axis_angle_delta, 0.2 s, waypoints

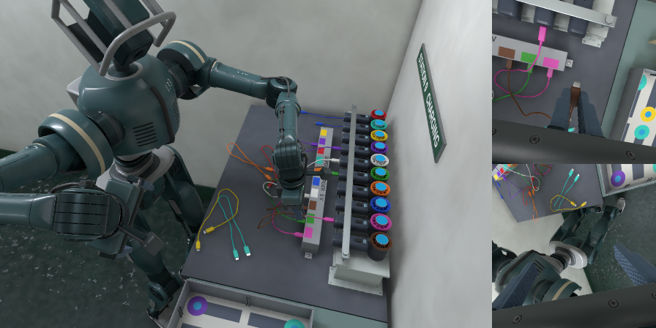R 355 -313 470, -28 52 -81, 14 -81 -57, 110. L 548 45 219, 22 6 -97, 30 -95 1, 12. Base. Camera 753 -563 1012, -38 61 -69, 85 52 -1

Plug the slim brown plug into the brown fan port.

right position: 0.0 0.0 0.0; rotation: 0.20 0.92 0.34 0.1
left position: 3.2 2.1 -5.3; rotation: 0.25 -0.83 -0.50 0.4; gripper: 0.0
base: 0.0 0.0 0.0
